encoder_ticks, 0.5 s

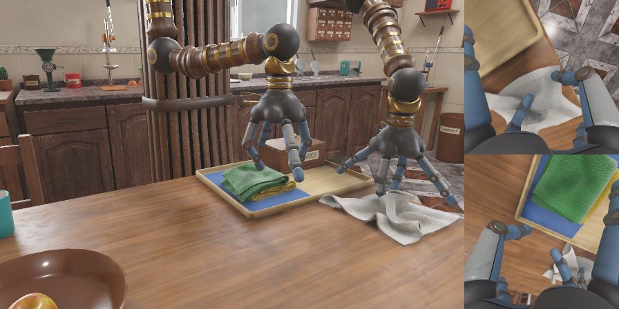R joints 18 0 -27 100 -1 -99 -51, 541 -177 127, 2 -1 -100, 51 86 0, 62, tips 0 -41 179, 146 0 158, 0 41 179, -146 0 158. L joints 16 56 -110 49 73 -54 -42, 705 101 30, 0 0 -100, -6 100 0, 60, tips 0 40 179, 146 0 158, 0 -40 179, -146 0 157. Torso joints 609. Base. Camera 1039 -749 389, -72 62 -30, 65 76 0
2254,2048,1745,3189,2038,922,1467,62,0,-41,179,146,0,158,0,41,179,-146,0,158,2232,2686,796,2608,2880,1429,1573,60,0,40,179,146,0,158,0,-40,179,-146,0,157,609,0,0,2048

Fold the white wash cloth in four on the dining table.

2255,2058,1747,3179,2052,914,1478,62,0,-41,179,146,0,158,0,41,179,-146,0,158,2226,2681,798,2596,2880,1433,1569,59,0,40,179,146,0,157,0,-39,179,-146,0,158,609,0,0,2048
